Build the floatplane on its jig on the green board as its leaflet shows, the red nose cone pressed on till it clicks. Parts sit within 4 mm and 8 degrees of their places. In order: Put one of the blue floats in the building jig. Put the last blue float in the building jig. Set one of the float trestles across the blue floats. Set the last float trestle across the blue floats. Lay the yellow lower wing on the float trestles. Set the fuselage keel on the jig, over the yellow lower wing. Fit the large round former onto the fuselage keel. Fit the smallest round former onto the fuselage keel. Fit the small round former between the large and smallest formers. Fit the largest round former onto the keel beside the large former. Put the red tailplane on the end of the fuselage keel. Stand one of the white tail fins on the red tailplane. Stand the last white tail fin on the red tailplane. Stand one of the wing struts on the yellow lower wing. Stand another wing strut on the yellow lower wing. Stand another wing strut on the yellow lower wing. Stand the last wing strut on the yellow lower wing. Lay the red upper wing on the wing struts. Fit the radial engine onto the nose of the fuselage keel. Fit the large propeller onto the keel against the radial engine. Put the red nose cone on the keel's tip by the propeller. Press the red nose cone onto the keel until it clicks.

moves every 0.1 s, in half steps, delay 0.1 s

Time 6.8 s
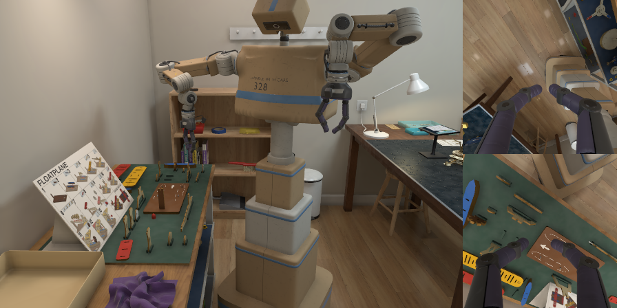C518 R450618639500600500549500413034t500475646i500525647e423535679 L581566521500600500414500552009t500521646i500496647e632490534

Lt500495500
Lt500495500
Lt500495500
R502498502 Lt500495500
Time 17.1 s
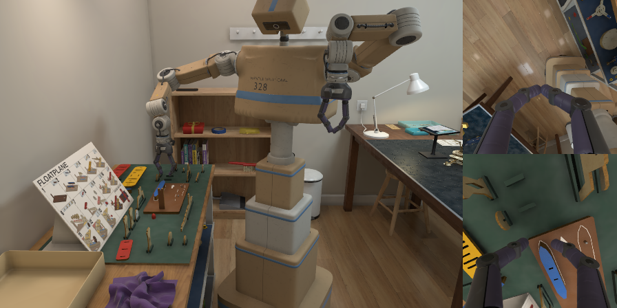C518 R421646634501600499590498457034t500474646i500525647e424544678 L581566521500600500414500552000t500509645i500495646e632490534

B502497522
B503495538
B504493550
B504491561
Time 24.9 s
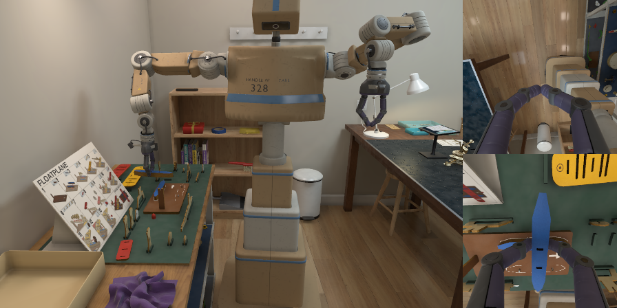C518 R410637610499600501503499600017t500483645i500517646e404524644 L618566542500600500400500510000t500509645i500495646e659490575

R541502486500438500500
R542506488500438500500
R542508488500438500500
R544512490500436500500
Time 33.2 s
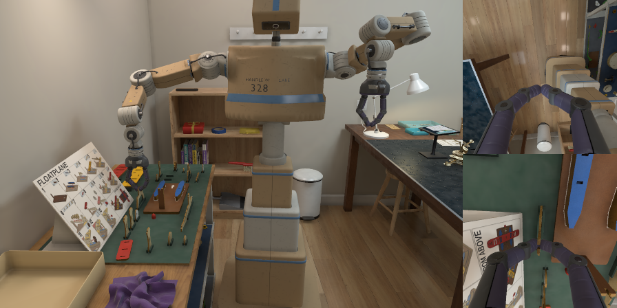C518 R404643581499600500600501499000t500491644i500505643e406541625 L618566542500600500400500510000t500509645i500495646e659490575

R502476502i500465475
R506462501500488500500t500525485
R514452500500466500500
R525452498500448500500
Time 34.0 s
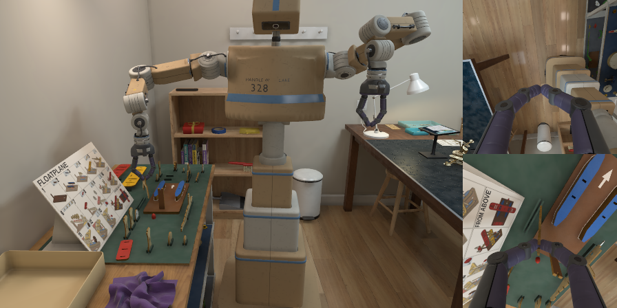C518 R412630580499600500587501550000t500492644i500505643e405536627 L618566542500600500400500510000t500509645i500495646e659490575

R544476488502436498500
R545474483502434498500
R546474477502436500500e508498459
R547474471502440500500e509488451
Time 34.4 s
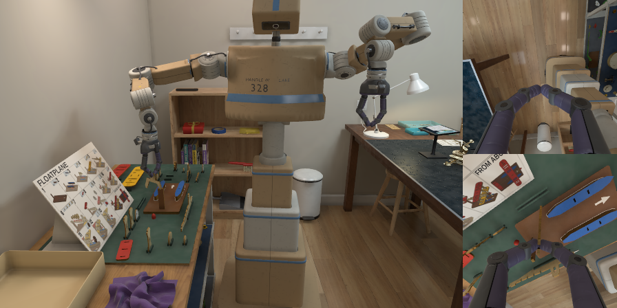C518 R421625576499600501553499585000t500492644i500505643e406537623 L618566542500600500400500510000t500509645i500495646e659490575

R541474470502448498500e512488449
R528482478502466498500e509492465
R513490492502486500500
hold
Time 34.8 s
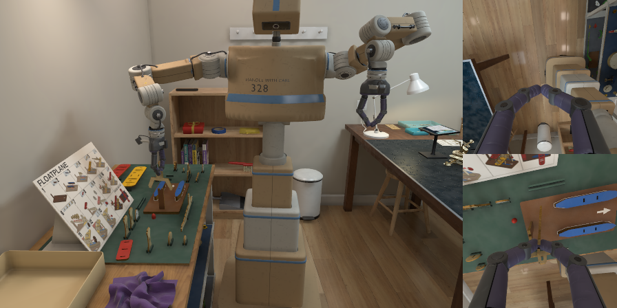C518 R429621571499600502523498597000t500492644i500505643e408535614 L618566541500600500400500510000t500509645i500495646e659490575

Li500504498
hold
B499501495
B495503481
Li500503499 B489505464
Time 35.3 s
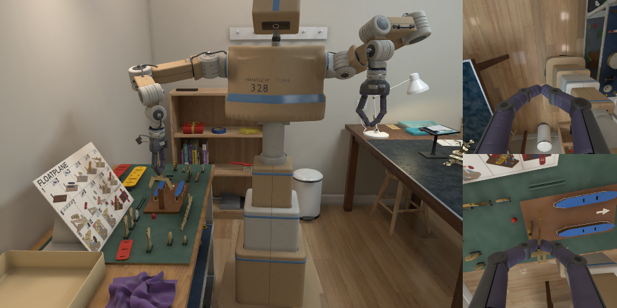C518 R428621571499600503523498597000t500492644i500505643e408535614 L618566541500600500401500510000t500509645i500495646e659490575

B485507450
R501496506498500500500 B484508443
B485507446
B487506454
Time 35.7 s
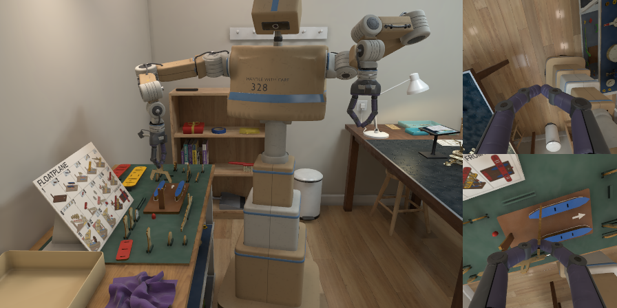C518 R424621594499600502536498593000t500492644i500505643e410534639 L608566538500600500403500524000t500509645i500495646e653490566

B492504471
hold
hold
hold
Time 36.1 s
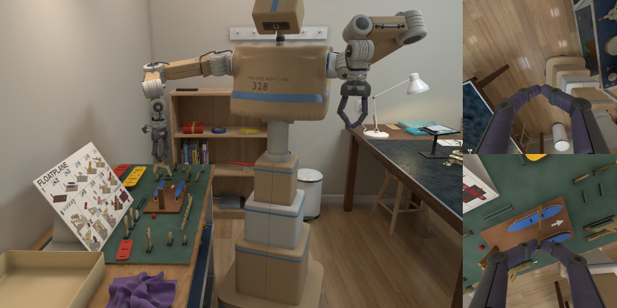C518 R423621609500600502545498589000t500492644i500505643e413535655 L600566536500600500405500533000t500509645i500495646e648490559

hold
hold
R510510498500486500500
R520526489500470500500e504506472 Lt500497499
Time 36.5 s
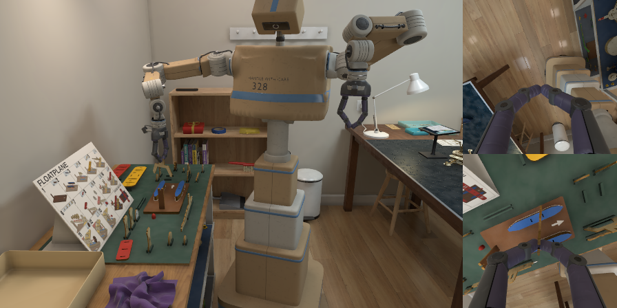C518 R423621608500600502545498589000t500492644i500505643e413534655 L600566536500600500405500533000t500509645i500495646e648490560

R527536484500456498500e506504462
R529536484500450498500e508508461
R526532488500456500500e507510469
R522526491500468500500
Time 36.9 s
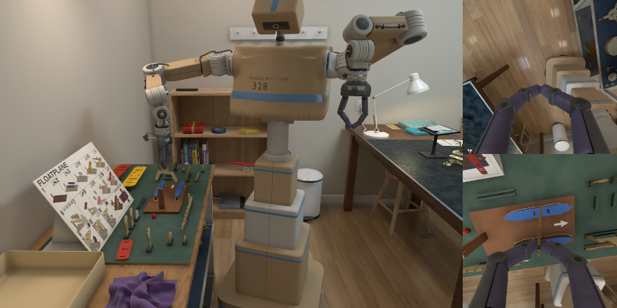C518 R428629605500600503517497599000t500492644i500505643e414536648 L600566536500600500405500533000t500508645i500495646e648490559

R513514496500482500500
hold
hold
hold
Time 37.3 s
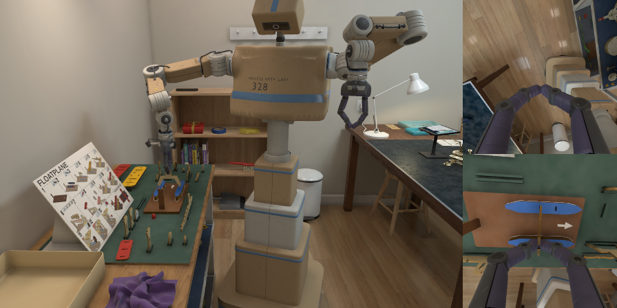C518 R431633604500600503501497600000t500492644i500505643e415537645 L601566536500600500405500533000t500508645i500495646e648490560

Lt500498499
hold
R500496502
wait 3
R501510506492500499500
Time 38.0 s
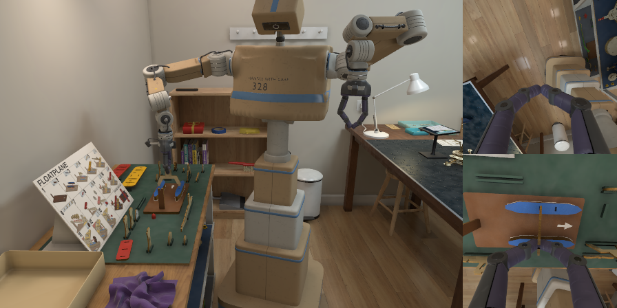C518 R430632604500600503502497600000t500492644i500505643e415537645 L601566536500600500405500533000t500509645i500495646e648490560

R501518508486502500500
R501512508
R501502504
R502498500498500500500
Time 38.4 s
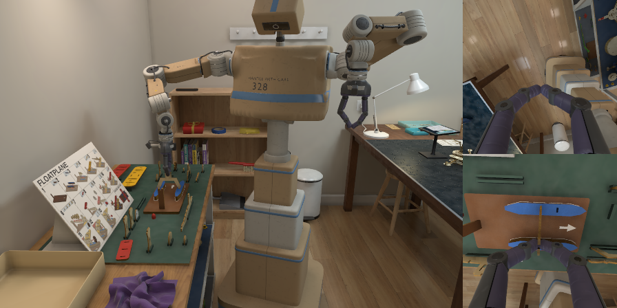C518 R430635605500600497503503600000t500492644i500505643e414538650 L601566536500600500405500533000t500509645i500495646e648490560

hold
hold
hold
R504502503 L502498502
R504506503
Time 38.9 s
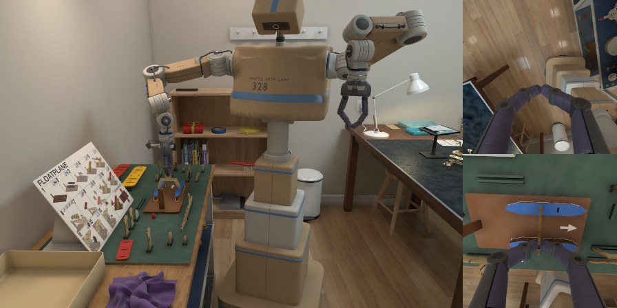C518 R430636604500600497503503600000t500492644i500505643e414538650 L601566536500600500405500533000t500509645i500495646e648490560

hold
hold
hold
R500502500
R498506500
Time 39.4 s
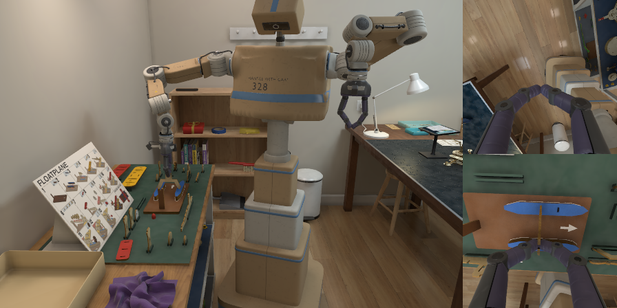C518 R430637604500600497503503600000t500492644i500505643e414539650 L600566536500600500405500533000t500509645i500495646e648490560

R500504502
hold
hold
hold
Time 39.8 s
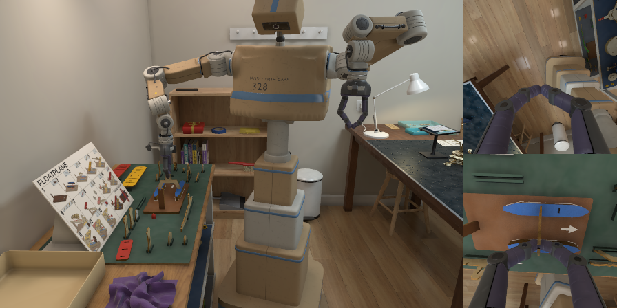C518 R430638604500600497502503600000t500492644i500505643e414539650 L601566536500600500405500533000t500509645i500495646e648490560

Rt500513493i500480489
Rt500500501i500499500
Rt500498500i500502500
Rt500498500i500502500
Rt500499499
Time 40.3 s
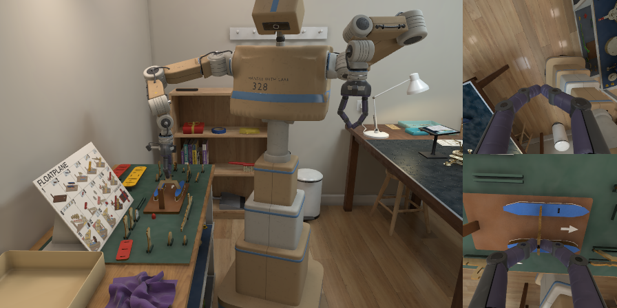C518 R430638604500600497503503600001t500489645i500507644e414539650 L601566536500600500405500533000t500509645i500495646e648490560

hold
R502488500
R502472502
R505464509500506500500
R507466521500518500500
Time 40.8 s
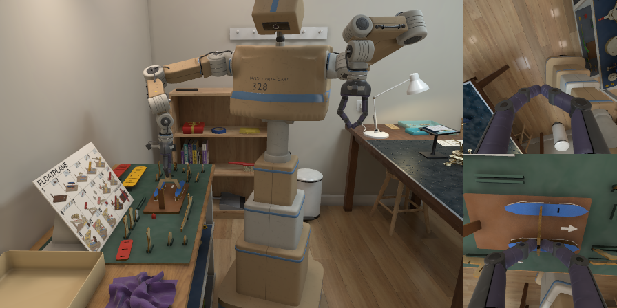C518 R430635604500600496503504600003t500488644i500508644e414538650 L600566536500600500405500533000t500509645i500495646e648490560

R510468538502532500500
R514468553502546498500
R517476561500556498500
R521492564500558498500
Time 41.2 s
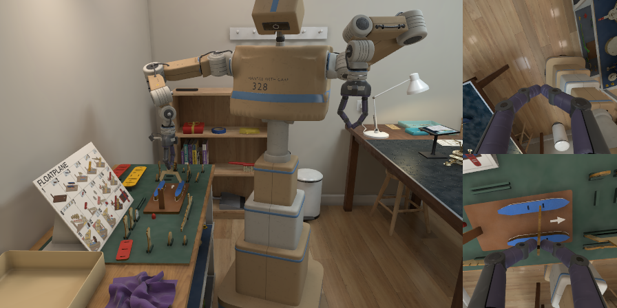C518 R432629612499600497525503597003t500488644i500508644e413535657 L601566536500600500405500533000t500509645i500495646e648490560

R522508558503558496500
R522518556503560496500
R520520554502558498500
R522516556502558498500
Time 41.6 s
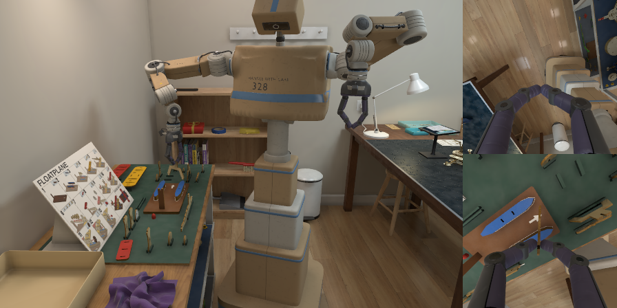C518 R436630624500600498564502577003t500488644i500508644e413534666 L601566536500600500405500533000t500509645i500495646e648490560

R521512560500560498500
R519506562500558500500
R520504566502558500500
R524504570502558498500
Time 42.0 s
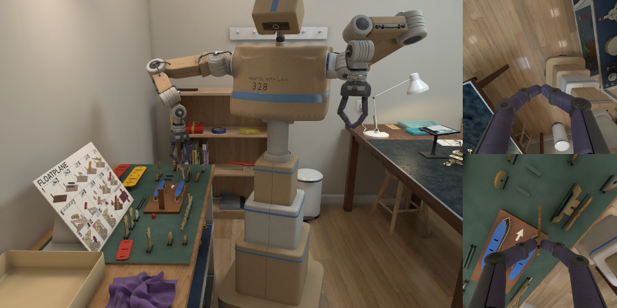C518 R440633637499600499591501542003t500488644i500508644e413533674 L600566536500600500405500533000t500509645i500495646e648490560

R522508566500552498500
R522512558500544498500
R516510541500530500500
R507502519
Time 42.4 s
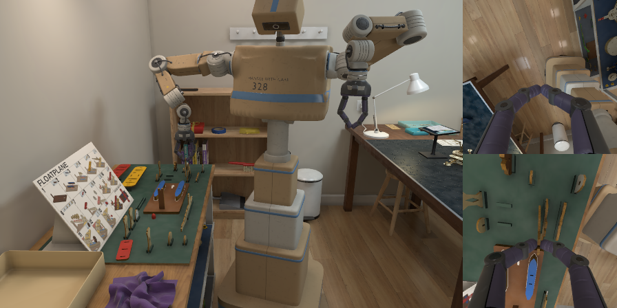C518 R444636651500600500600500503003t500488644i500508644e415530682 L601566536500600500405500533000t500509645i500495646e648490559

R503498507
hold
hold
hold
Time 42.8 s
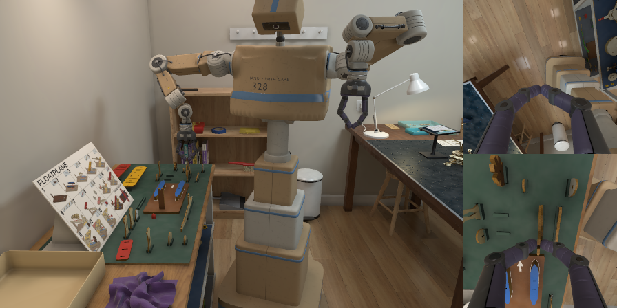C518 R445636653500600500600500498003t500488644i500508644e415529683 L600566536500600500405500533000t500509645i500495646e648490559

hold
hold
hold
hold
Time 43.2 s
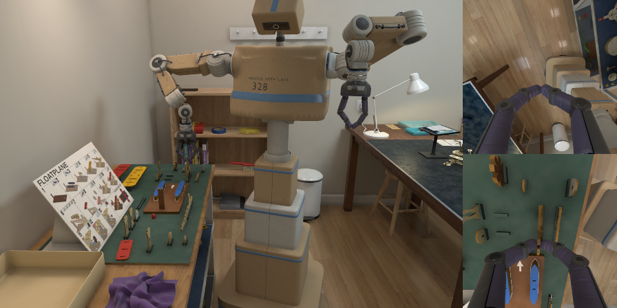C518 R445636653500600500600500498003t500488644i500508644e415529683 L600566536500600500405500533000t500509645i500495646e648490559

Rt500499502i500502502
Rt500500502i500500502
Rt500501502
Rt500504501i500497501
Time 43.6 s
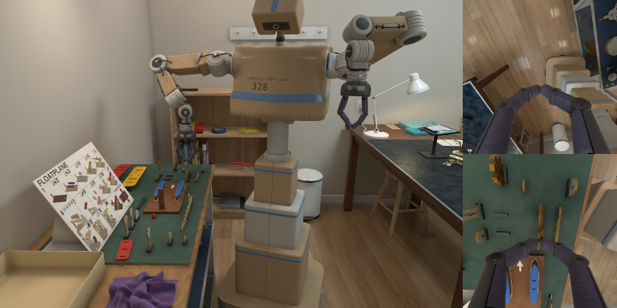C518 R445636653500600500600500498005t500488645i500509646e415529683 L600566536500600500405500533000t500509645i500495646e648490559

Rt500505500i500496501
Rt500506500
Rt500509496i500487494
R502490502t500521488i500470481
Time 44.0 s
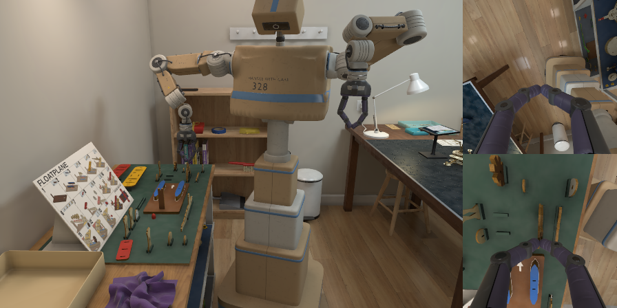C518 R445636653500600500600500498000t500492647i500506647e415529683 L600566536500600500405500533000t500509645i500495646e648490559

R500480502t500527483i500462472
R500470502t500520488i500471481
R500466500t500513493i500480488
R498474488500492500500t500506497i500489495
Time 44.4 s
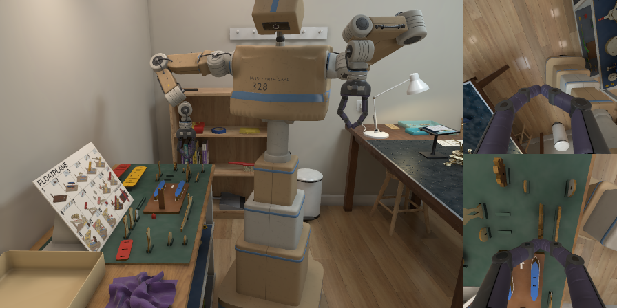C518 R445633653500600500600500498000t500495645i500505646e416527685 L600566536500600500405500533000t500509645i500495646e648490559

R492486472500480500500t500500499i500497498
R487492454500464500500t500500499
R485494439500450500500i500497498
R484494433500444500500
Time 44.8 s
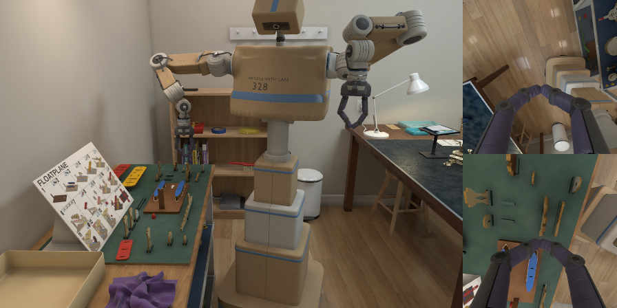C518 R443629647500600500599500513000t500492645i500506646e415528683 L601566536500600500405500533000t500509645i500495646e648490559

R484496435500442500500i500497499
R483496439500440500500
R485496441498442500500e493508452
R485498441498442502500
